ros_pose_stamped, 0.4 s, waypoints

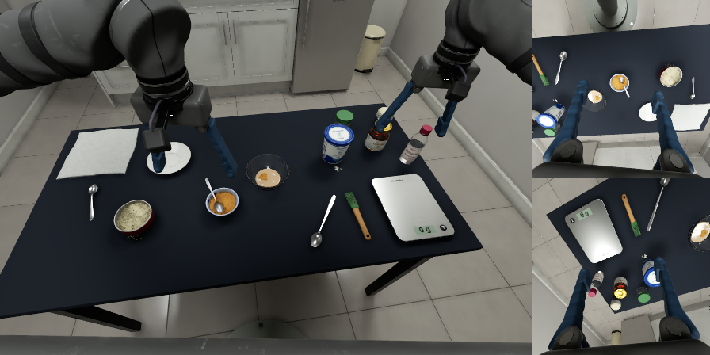R 548 -336 270, 0 0 -100, 9 100 0, 124. L 392 138 307, 0 0 -100, 9 100 0, 124. Camera 94 1 668, 60 1 -80, 1 -100 0
right_pose: {position: {x: 0.5482, y: -0.3361, z: 0.2696}, orientation: {x: 0.044, y: 0.999, z: 0.000, w: 0.000}}
right_gripper: {position: 0.1240}
left_pose: {position: {x: 0.3921, y: 0.1383, z: 0.3074}, orientation: {x: -0.043, y: -0.999, z: 0.000, w: 0.000}}
left_gripper: {position: 0.1240}

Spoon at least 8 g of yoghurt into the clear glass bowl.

right_pose: {position: {x: 0.5502, y: -0.3341, z: 0.2656}, orientation: {x: 0.078, y: 0.997, z: 0.022, w: 0.003}}
left_pose: {position: {x: 0.3982, y: 0.1303, z: 0.3054}, orientation: {x: -0.017, y: -1.000, z: 0.009, w: 0.000}}
left_gripper: {position: 0.1180}
